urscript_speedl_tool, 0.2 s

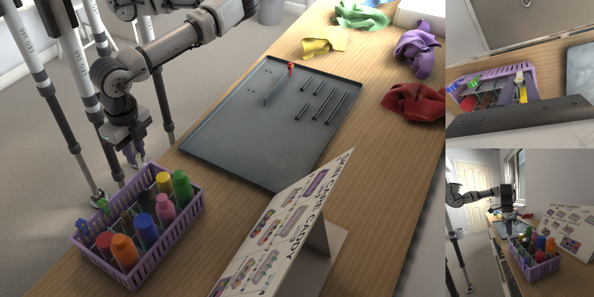R -237 643 594, 0 100 0, 56 0 83, 21. Base. Camera 1554, -3 73 69, 100 5 0

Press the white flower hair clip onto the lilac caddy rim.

speedl(in_tool([-0.002, -0.001, 0.005, 0.00, 0.00, 0.00]), a=5)
rq_move(254)
set_base([0.000, 0.000, 0.00])
